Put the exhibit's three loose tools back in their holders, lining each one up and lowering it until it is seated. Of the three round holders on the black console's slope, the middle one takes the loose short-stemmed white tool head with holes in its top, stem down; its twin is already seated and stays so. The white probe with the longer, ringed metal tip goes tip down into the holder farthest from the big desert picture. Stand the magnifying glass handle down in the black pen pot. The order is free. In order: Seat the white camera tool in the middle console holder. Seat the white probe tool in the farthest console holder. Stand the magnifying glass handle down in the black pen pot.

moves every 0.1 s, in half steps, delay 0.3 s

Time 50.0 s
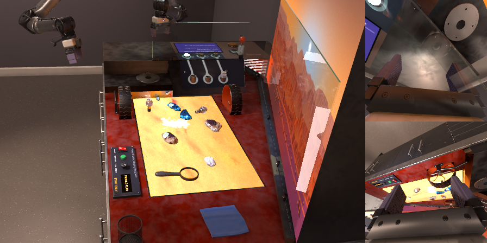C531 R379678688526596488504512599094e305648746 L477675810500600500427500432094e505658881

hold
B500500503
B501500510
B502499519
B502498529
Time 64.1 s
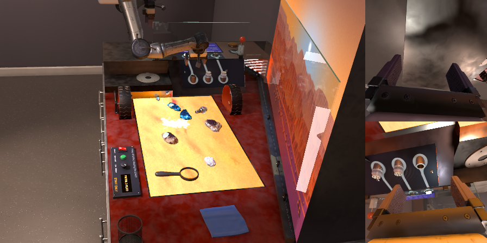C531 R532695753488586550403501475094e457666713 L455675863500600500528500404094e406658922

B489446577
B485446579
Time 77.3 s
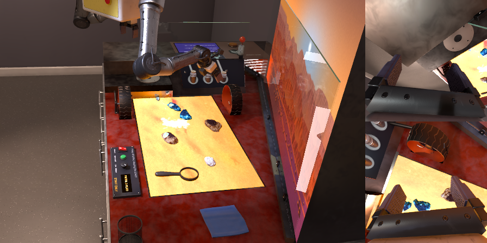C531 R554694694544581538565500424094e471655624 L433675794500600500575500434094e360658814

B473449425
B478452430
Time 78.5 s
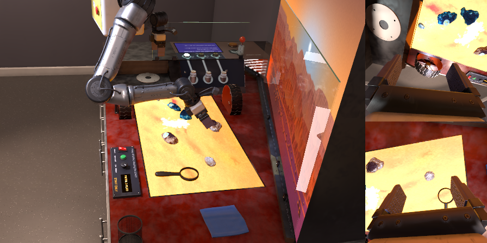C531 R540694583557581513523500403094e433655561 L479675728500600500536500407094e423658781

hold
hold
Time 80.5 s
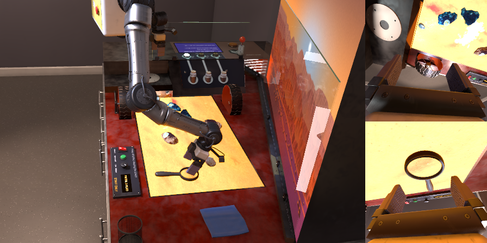C531 R523740561453588495511501401094e473660559 L478675729500600500536500407094e423658781

hold
hold
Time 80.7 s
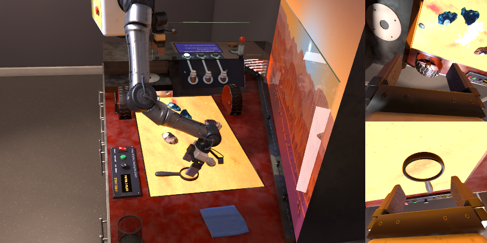C531 R522741561453588495511501401094e473660559 L478675729500600500536500407094e423658781

R498518500500502502500
R496536499498502502460
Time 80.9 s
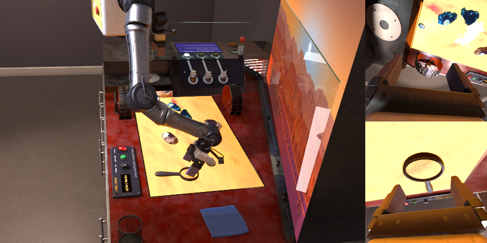C531 R522741561453588495511500401094e473660559 L478675729500600500536500407094e423658781

R496540501498502500460
R498532502500502500460
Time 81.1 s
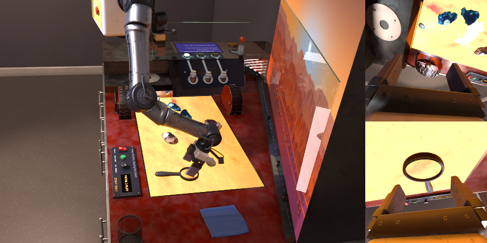C531 R522741561453588495511500401094e473660559 L478675729500600500536500407094e423658781

R500518500
R500506498500500498460
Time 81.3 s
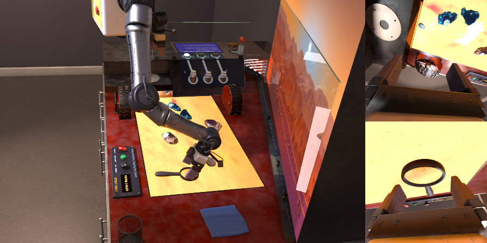C531 R522746561453588495510500401094e474661561 L478675729500600500536500407094e423658781

R500502500500498498490
R500502500500500500490
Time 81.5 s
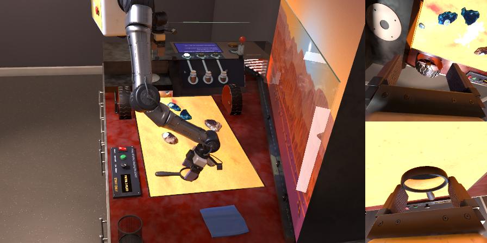C531 R522749561452588495509500400083e476662563 L478675729500600500536500407094e423658781

R500502500500500500490
hold
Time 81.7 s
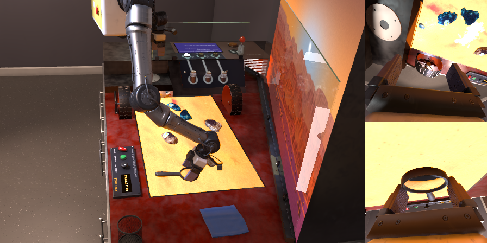C531 R522749561453588496509500400082e476662563 L478675729500600500536500407094e423658781

hold
hold
hold
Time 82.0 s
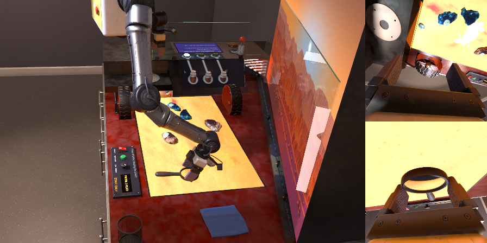C531 R522749561453588496510500400082e476662563 L478675729500600500536500407094e423658781

hold
R497478494
R492454481498500498500
R481436449493504495500
R468430421489510490500
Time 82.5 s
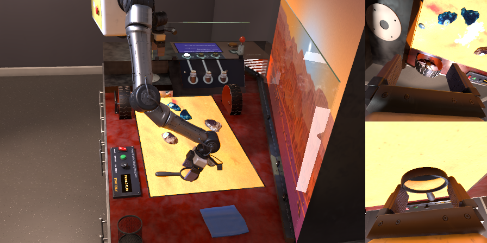C531 R522748561453588496510500400082e476662563 L478675729500600500536500407094e423658781

R461428402482518483500e421450441
R460430394473522474500e412448450
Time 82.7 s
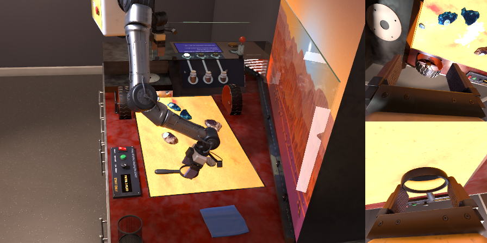C531 R521742558454589495509499400082e473660559 L478675729500600500536500407094e423658781

R460432392470526470500e409448460
R460432392472528468500
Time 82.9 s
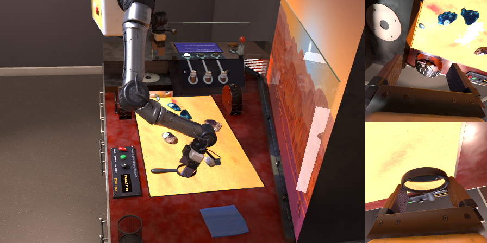C531 R517735549458590492504493400082e466655553 L478675729500600500536500407094e423658781

R460434390474530464500
R460436388475530462500
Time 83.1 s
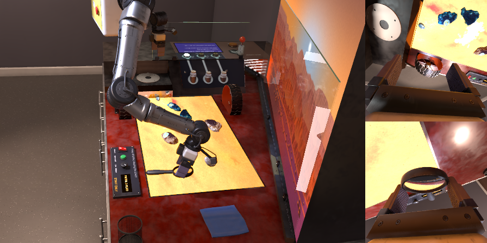C531 R512727537467593486494483402082e457650547 L478675729500600500536500407094e423658781

R460438388477530463500
R460440388479530461500
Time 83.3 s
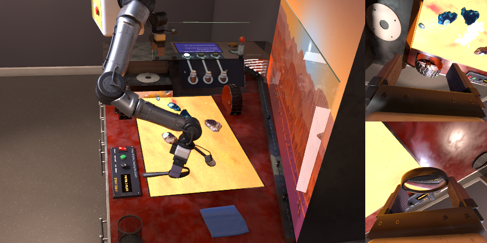C531 R508720526477595479481475405082e447644544 L478675729500600500536500407094e423658781

R461440386481530457500e439504536
R459444386484530455500e452518544
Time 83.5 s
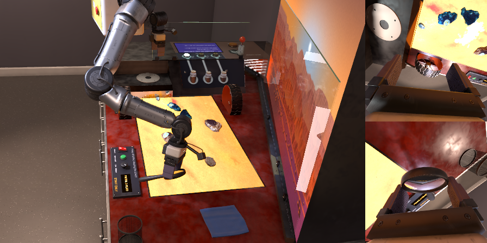C531 R504713513488595473466470411082e437640543 L478675729500600500536500407094e423658781

R457448385486530454500
R457450383488530454500
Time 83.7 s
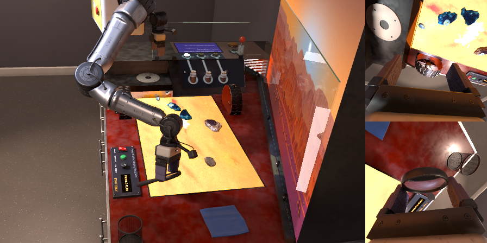C531 R500706501499594467452470417082e430637544 L478675729500600500536500407094e423658781

R457456381490528454500
R459464386494524457500
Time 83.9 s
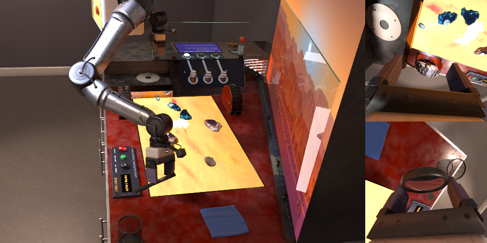C531 R495700489510592461438475425082e424639549 L478675729500600500536500407094e422658781

R463478400497518465500
R469490417497512477500
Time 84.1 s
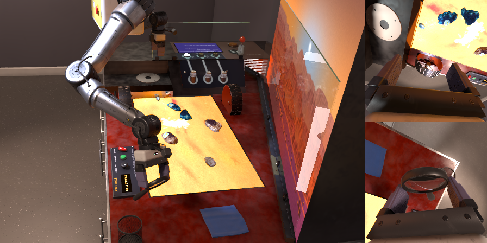C531 R490694476521587456427484433082e422639551 L478675729500600500536500407094e422658781

R480500441499506490500
R487506464501502496500
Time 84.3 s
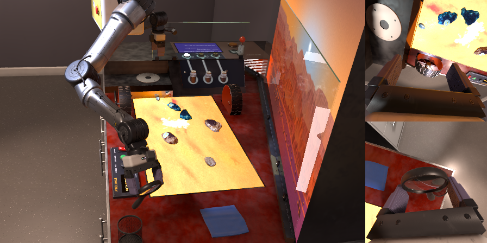C531 R486691464530582452420494440082e422638550 L478675729500600500536500407094e422658781

R496508483
hold
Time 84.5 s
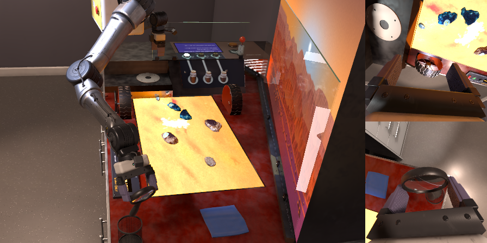C531 R482690456534580450418499443082e424637548 L478675729500600500536500407094e422658781

R502502502
hold
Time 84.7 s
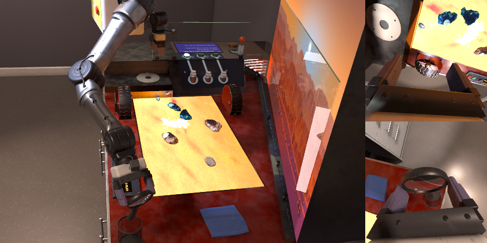C531 R481690452535579450418500443082e426636546 L478675729500600500536500407094e422658781

R500504502
R497522504
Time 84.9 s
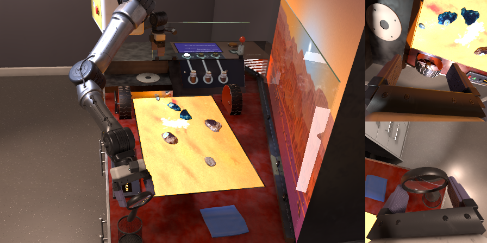C531 R481691452535579450418500443082e427636545 L478675729500600500536500407094e422658781

R495544507
R490562513
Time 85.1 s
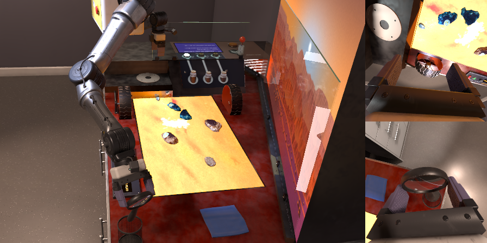C531 R481691452535580450418500443082e427636546 L478675729500600500536500407094e422658781

R490572515
R490574515
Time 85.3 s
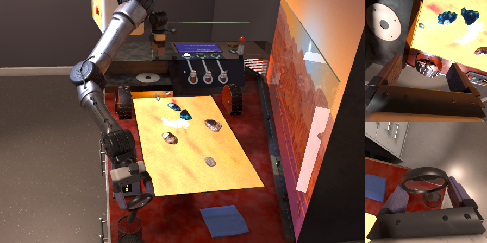C531 R481694453535580450418500443082e427637546 L478675729500600500536500407094e422658781

R490570515
R492556511
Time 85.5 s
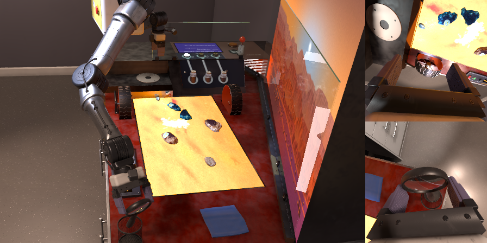C531 R480701454535580450418500443082e429640547 L478675729500600500536500407094e422658781

R493544509
R495530505
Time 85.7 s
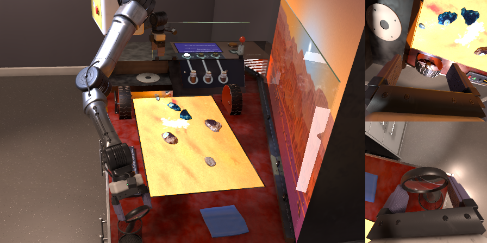C531 R479709456535579450418500443082e431643549 L478675729500600500536500407094e422658781

R497520504
R498510502
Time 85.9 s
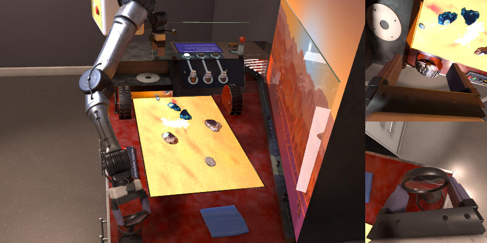C531 R478715457535579450418500443082e434645550 L478675729500600500536500407094e422658781

hold
hold
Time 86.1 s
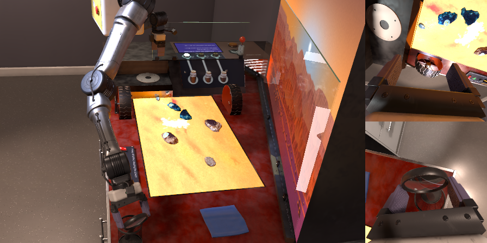C531 R478718458535579450418500443082e435646550 L478675729500600500536500407094e422658781

R500500500500500502512
hold
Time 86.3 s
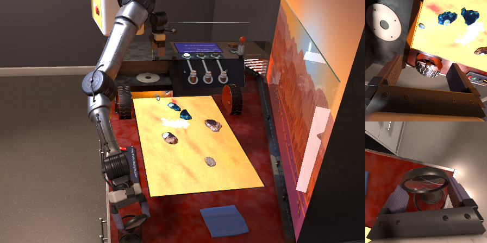C531 R477719458535580450418500443082e436647550 L478675729500600500536500407094e422658781

hold
hold
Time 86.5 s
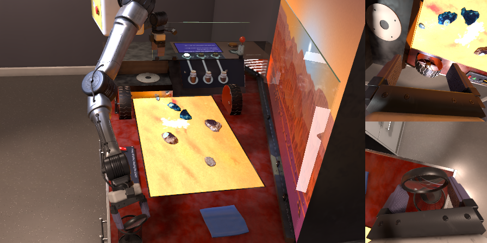C531 R477719458535580450418500443082e436647550 L478675729500600500536500407094e422658781

hold
hold
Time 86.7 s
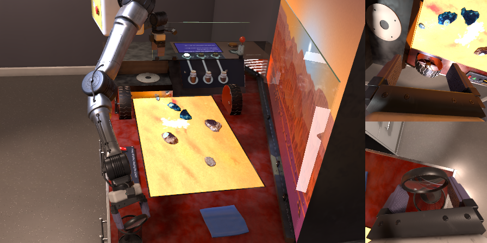C531 R477719458534580450418499443083e436647550 L478675729500600500536500407094e422658781

hold
hold
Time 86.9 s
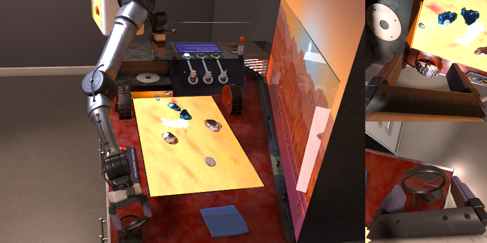C531 R477719458534580450418499443094e436647550 L478675729500600500536500407094e422658781

R495476509
R485448518
R474420529502504500500
R469400538506510501500
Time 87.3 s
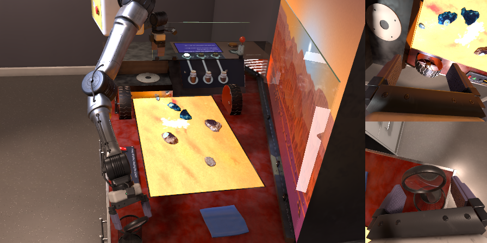C531 R477719458534580450418500443094e436647550 L478675729500600500536500407094e422658781

R466386540510516503500e419470530
R466386540511518506500e443488535
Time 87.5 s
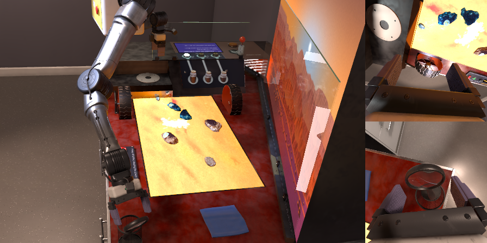C531 R476713460534580450418499443094e430645552 L478675729500600500536500407094e422658781

R471398535509518505500e469506534
R474416529508516503500e482510528
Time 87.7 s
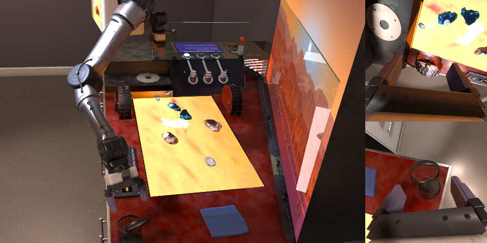C531 R473703464532581451416500446094e420642555 L478675729500600500536500407094e422658781

R481440520504510503500e486500516
R488462513
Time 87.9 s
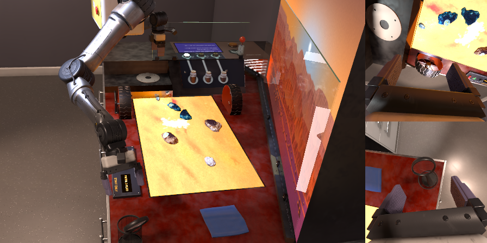C531 R469691468527583452412500452094e413640559 L478675729500600500536500407094e423658781

R493480505
R498494502
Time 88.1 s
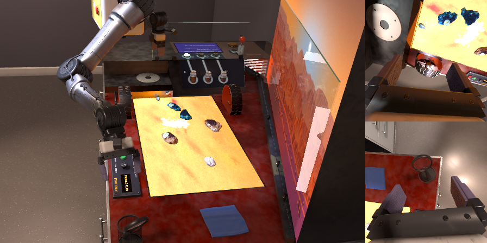C531 R466681472523585453409501458094e411641562 L478675729500600500536500407094e423658781

hold
hold
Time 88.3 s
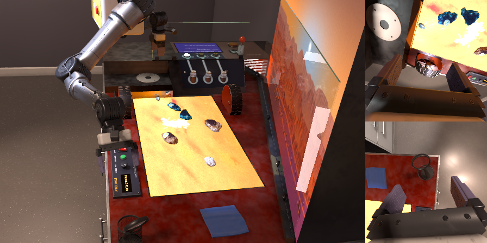C531 R465677473521585452409500459094e410641563 L478675729500600500536500407094e422658781

hold
hold
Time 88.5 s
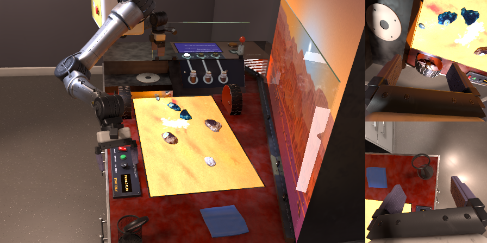C531 R465676473521585453409500459094e409640563 L478675729500600500536500407094e422658781

hold
hold
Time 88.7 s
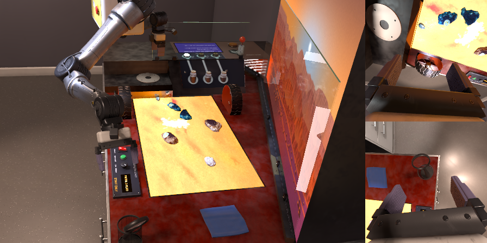C531 R465676473521585453409500459094e409640563 L478675729500600500536500407094e422658781

hold
hold
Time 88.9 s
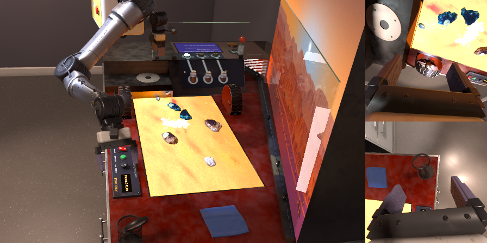C531 R465676473521585453409500459094e409640563 L478675729500600500536500407094e422658781

hold
hold
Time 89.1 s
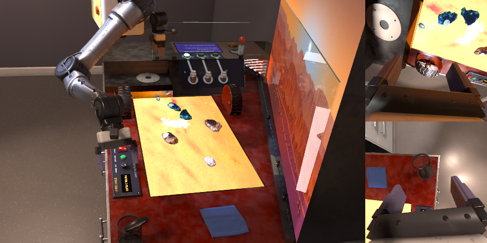C531 R465676473521585453409500459094e409640563 L478675729500600500536500407094e422658781

done
